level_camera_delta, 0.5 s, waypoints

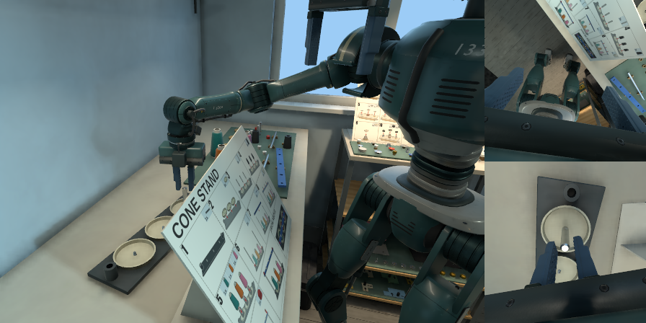R -146 384 660, 0 100 1, 100 0 -5, 24. L 149 38 469, 0 100 0, -43 0 90, 110. Base. Camera 1295, 1 42 91, 100 -3 0

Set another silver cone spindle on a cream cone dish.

R530430570500460500508 L500500500 B500500500
